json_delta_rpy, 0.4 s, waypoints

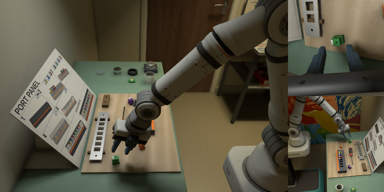R 566 -70 84, 38 -5 -92, -92 -8 -38, 37. Base. Camera 529 409 674, -6 -80 -60, -100 5 3

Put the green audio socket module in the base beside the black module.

{"arm": {"position": {"x": 2.3, "y": 2.1, "z": -1.2}, "rotation": {"roll": 0.0, "pitch": 1.1, "yaw": 0.4}}, "base": {"forward": 0.1, "left": 0.0, "turn_left": 0.0}}
